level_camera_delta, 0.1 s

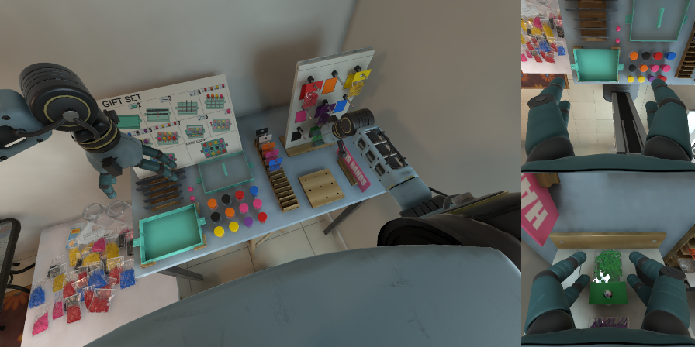R 233 627 520, -16 87 47, -95 0 -32, 57, tips 19 -37 131, 19 36 131, -19 36 131, -19 -36 131. L -264 410 224, 0 100 0, 95 0 32, 112, tips 19 66 131, 19 -66 131, -19 -66 131, -19 66 131. Base. Camera 722, 0 87 50, 100 0 0

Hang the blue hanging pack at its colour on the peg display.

R502500493500500500501t500500500i500501500m500500500r500499500 B500500500
